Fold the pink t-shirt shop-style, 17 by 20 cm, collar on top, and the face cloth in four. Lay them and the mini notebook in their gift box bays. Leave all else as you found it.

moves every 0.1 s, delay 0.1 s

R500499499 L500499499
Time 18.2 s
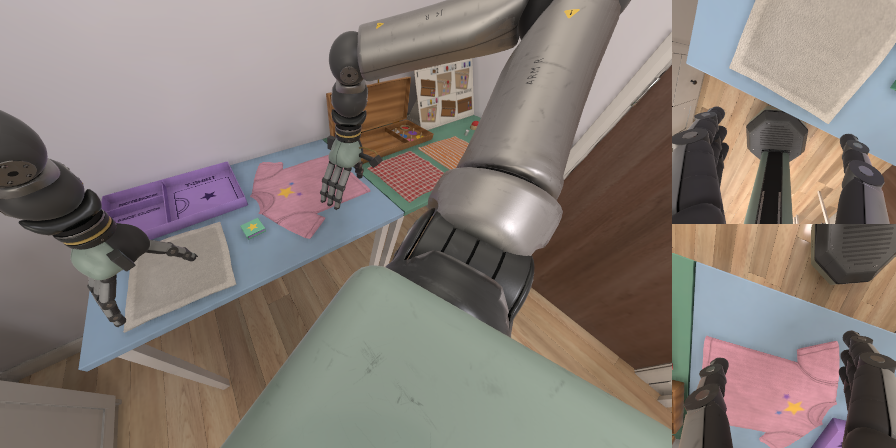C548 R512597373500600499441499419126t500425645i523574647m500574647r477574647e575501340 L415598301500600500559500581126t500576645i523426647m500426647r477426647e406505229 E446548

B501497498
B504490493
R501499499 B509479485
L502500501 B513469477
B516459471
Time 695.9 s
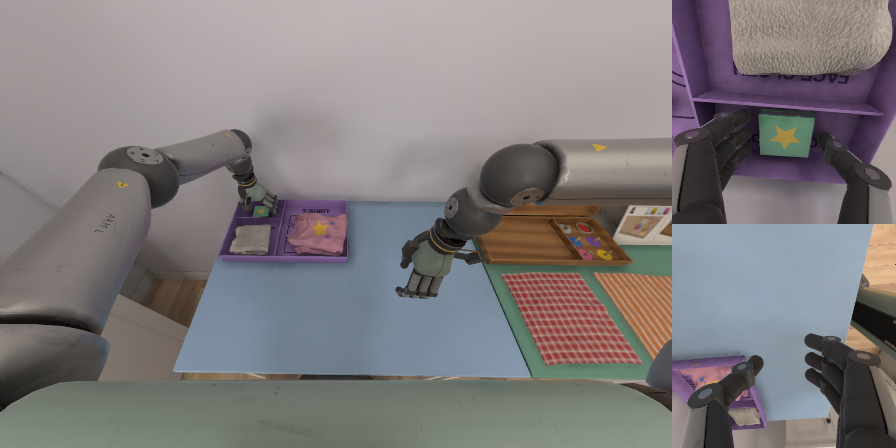C552 R547618305483599500498499400047t500467645i523532647m500532646r477532647e628529288 L432658392502600505400502501076t500548645i523454647m500454647r477454647e426556318 E500552

hold
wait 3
L499495498
L499491498
L500486498
L500483497
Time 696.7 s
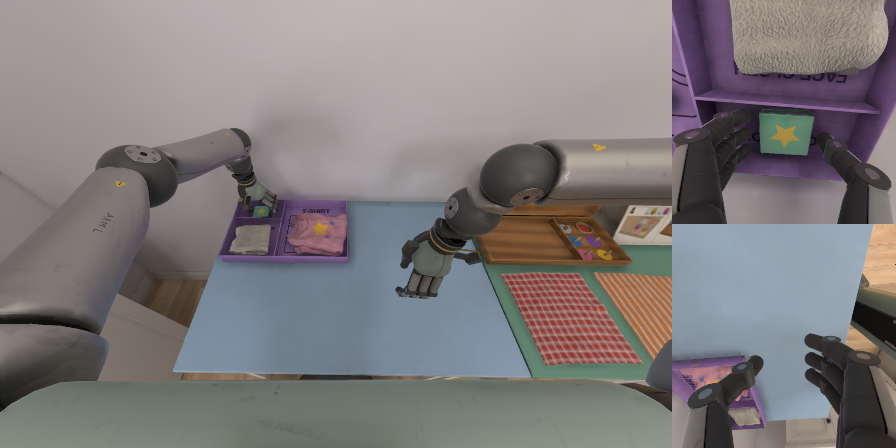C552 R547618305483599500498499400047t500467645i523532647m500532646r477532647e628529288 L432656392502600505400502501075t500548645i523454647m500454647r477454647e425554318 E500552

L499481496
L499479497
L499478496
L500479495
L499481494
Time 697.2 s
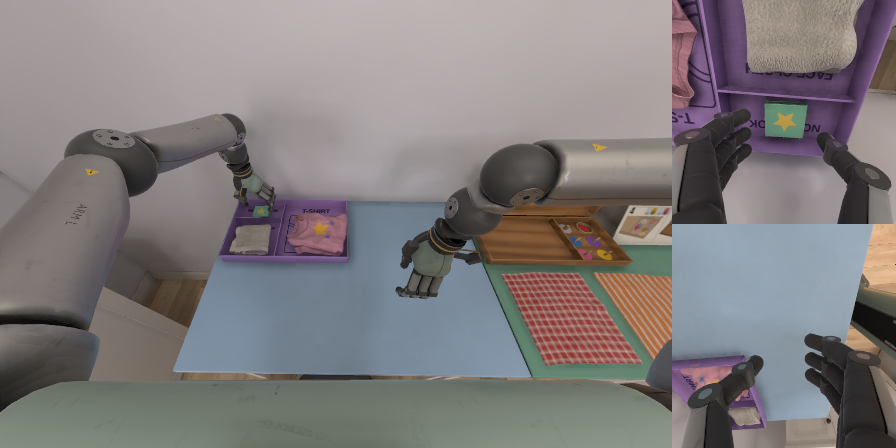C552 R547618305483599500498499400047t500467645i523532647m500532646r477532647e628529288 L432646391502600505400502501075t500548645i523454647m500454647r477454647e420546317 E500552

L498483494
L499486494
L499489495
L500494497
hold
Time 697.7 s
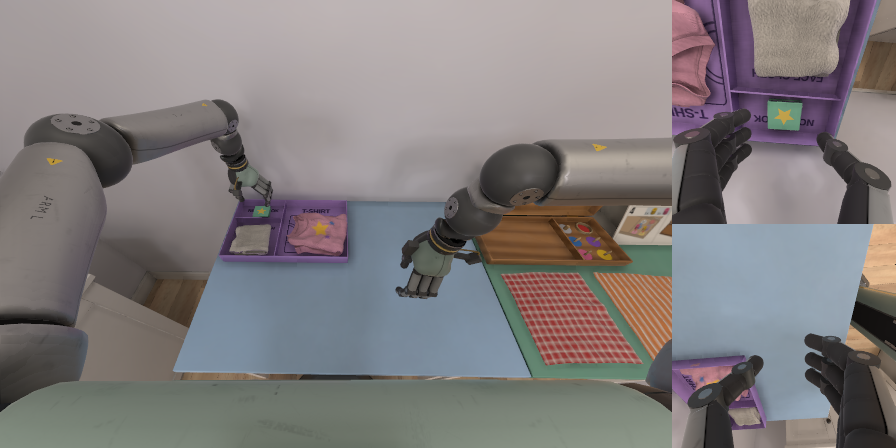C552 R547618305483599500498499400047t500467645i523532647m500532646r477532647e628529288 L432639389502600505400502501075t500548645i523454647m500454647r477454647e416542315 E500552

hold
hold
Rt500498500i500502500m500502500r500502500 L498494492500501500500t500502500i500498500m500498500r500498500
Rt500494500i500505500m500505500r500505500 L495488485500502499500t500505500i500494500m500494500r500494500
Rt500491500i500508500m500509500r500508500 L491483478500503499500t500509500i500491500m500491500r500491500e476483488
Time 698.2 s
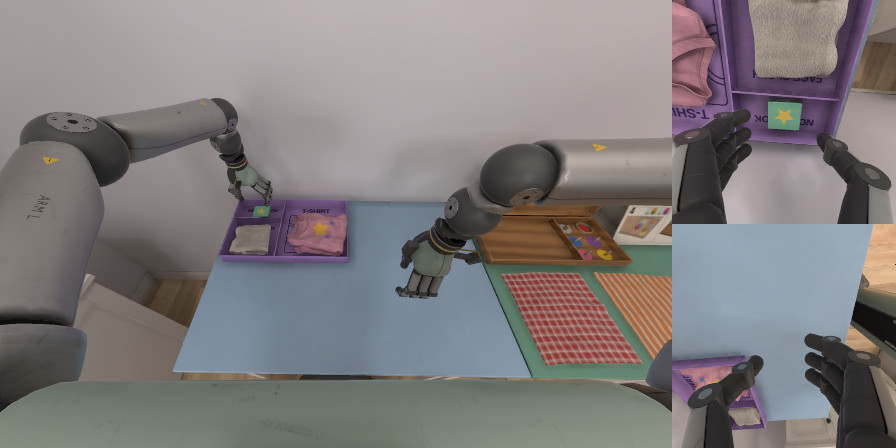C552 R546618304483599500498499400049t500466645i523532647m500532646r477533647e628529288 L431637387502600505400502502077t500548645i523454647m500454647r477453647e412540313 E500552

Rt500489500i500511500m500511500r500511500 L490480473499504499500t500511500i500489500m500489500r500489500
Rt500488500i500512500m500512500r500512500 L489478469499505498500t500512500i500488500m500488500r500489500
Rt500487500i500512500m500512500r500512500 L489478466499506498500t500512500i500488500m500488500r500488500
Rt500487500i500512500m500512500r500512500 L488481464499506498500t500512500i500488500m500488500r500488500
Rt500487500i500512500m500512500r500512500 L489484464499506498500t500511500i500489499m500488499r500488499
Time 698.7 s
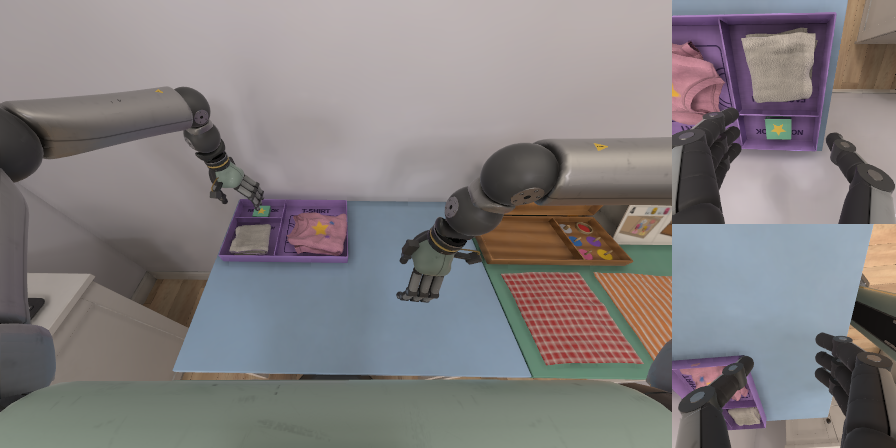C552 R547618305483599500498499400078t500452645i523547647m500548647r477548647e628529288 L426626372506600504401505511107t500562645i523437647m500437647r477438647e394530302 E500552

Rt500486500i500512500m500512500r500512500 L489487463499507498500t500509501i500491500m500491500r500491500
Rt500487500i500512500m500512500r500512500 L490489462500508499500
Rt500487500i500512500m500512500r500512500 L490491462500508499500t500505500i500497500m500498500
Rt500487500i500510500m500512500r500512500 L490492461500508499500t500503499e477497472
Ri500508499m500507500r500510499 L490492460499508499500
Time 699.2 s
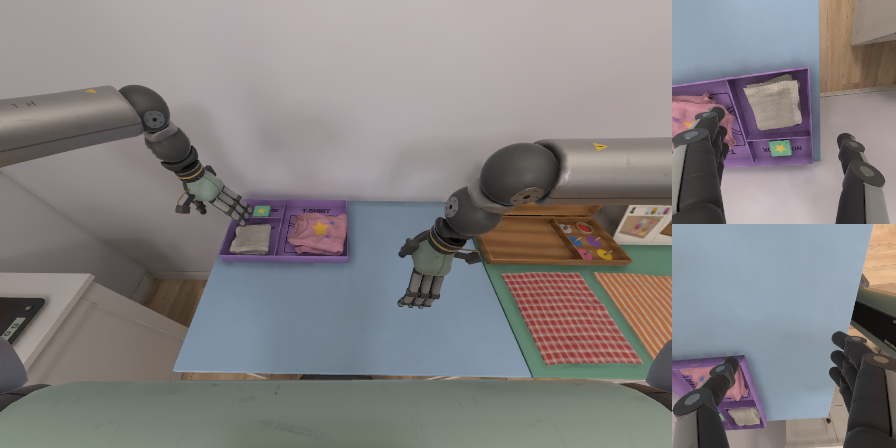C552 R547618305483599500498499400111t500436645i523564647m500564647r477564647e628529288 L421621354509600503403507523126t500573646i523426647m500426647r477426647e381529289 E500552

Ri500507500m500506500 L490492460499508498500
Rt500496500i500504500 L490493460499508498500
Rr500501500 L490494459500508499500
L491495458500508499500t500501500
L492496458500508499500
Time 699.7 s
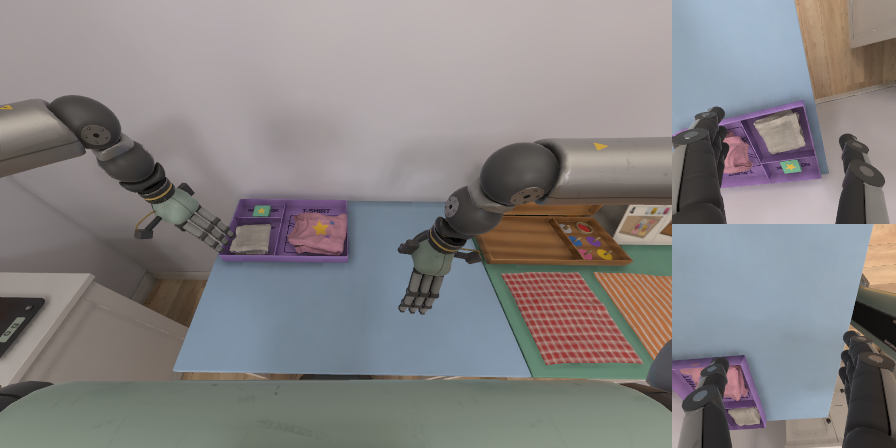C552 R547618305483599500498499400126t500425645i523574647m500574647r477574646e628529288 L416617333512599502408510538126t500575645i523426647m500426647r477426647e369531271 E500552

L492497460499507499500
L493497464499506499500
L494498471499505499500e493507477
L496499479500504500500e496500483
L498499488500503500500e499498492
